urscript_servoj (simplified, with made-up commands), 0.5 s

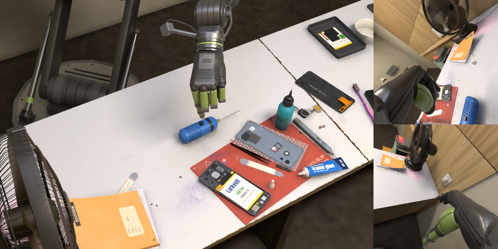R joints 108 14 -80 108 -106 100 -89, 425 28 303, 0 0 -100, 100 0 0, 96, tips 15 -12 123, 21 106 124, 4 106 125, -13 107 122, -28 104 102. L joints -6 60 21 105 46 -55 7, 481 529 129, 30 20 -93, -95 -5 -31, 0, tips 21 -44 80, 17 -48 124, 6 -43 75, -10 -40 66, -22 -39 60. Torso joints 352. Camera 1325 641 1065, -65 -11 -76, -24 97 6
right: servoj([1.8907, 0.2490, -1.3942, 1.8824, -1.8452, 1.7513, -1.5608])
right: rq_move(0)
right: set_thumb([0.015, -0.012, 0.123])
right: set_index([0.021, 0.106, 0.124])
right: set_middle([0.004, 0.106, 0.125])
right: set_ring([-0.013, 0.107, 0.122])
right: set_little([-0.028, 0.104, 0.102])
left: servoj([-0.1105, 1.0399, 0.3688, 1.8399, 0.8091, -0.9681, 0.1143])
left: rq_move(255)
left: set_thumb([0.021, -0.044, 0.080])
left: set_index([0.017, -0.048, 0.124])
left: set_middle([0.006, -0.043, 0.075])
left: set_ring([-0.010, -0.040, 0.066])
left: set_little([-0.022, -0.039, 0.060])
set_torso([0.352])

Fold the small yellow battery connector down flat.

left: servoj([-0.1155, 1.0393, 0.3754, 1.8465, 0.8120, -0.9744, 0.1155])
left: set_thumb([0.021, -0.045, 0.081])
left: set_middle([0.006, -0.044, 0.075])
left: set_ring([-0.010, -0.041, 0.066])
